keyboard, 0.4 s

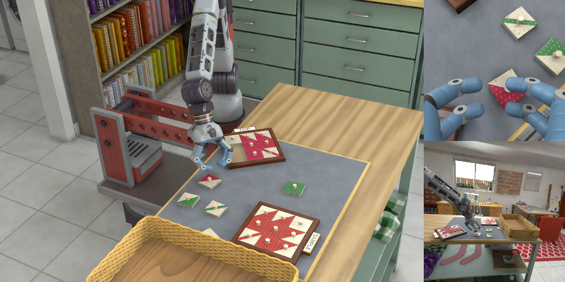R -55 1098 1461, 17 89 -43, -94 1 -35, 27, tips 18 -21 131, 18 21 131, -18 22 131, -18 -21 130. Base. Camera 1154, -3 56 83, 100 6 0

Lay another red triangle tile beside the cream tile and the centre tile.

> a11 f6 s28 e4 x1
